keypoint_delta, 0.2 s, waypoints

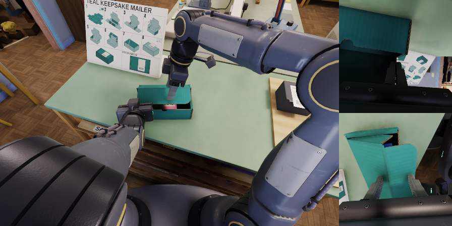R 1 420 398, -24 97 -3, 2 -3 -100, 57. L -112 476 398, -3 42 91, -100 6 -7, 2. Base. Head 0 54. Camera 577, 0 81 58, 100 0 0

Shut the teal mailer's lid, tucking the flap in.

R500503500500501499500500499 L500500500481500499519498501 B500500500
